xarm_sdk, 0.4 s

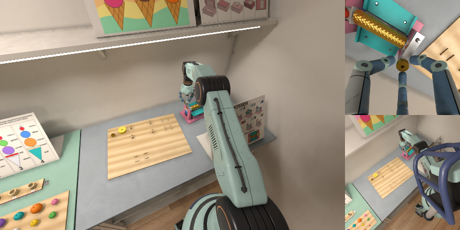R 656 -201 145, 0 0 -100, -8 100 0, 34, tips 0 -25 146, 22 12 146, -22 13 146. Base. Camera 41 177 754, 63 -28 -72, -40 -91 0
arm.set_servo_cartesian([655.5, -201.0, 144.6, -179.9, 0.2, -175.5])
arm.set_gripper_position(202)
arm.move_thumb(0.0, -24.9, 146.4)
arm.move_index(21.6, 12.1, 146.5)
arm.move_middle(-21.6, 12.6, 146.1)
base.move(0.0, 0.0, 0.0)

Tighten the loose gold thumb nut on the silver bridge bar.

arm.set_servo_cartesian([655.6, -200.9, 144.9, -179.8, -0.3, -125.5])
arm.set_gripper_position(201)
arm.move_thumb(0.0, -25.0, 146.3)
arm.move_index(21.0, 12.1, 146.4)
arm.move_middle(-21.3, 12.3, 146.0)
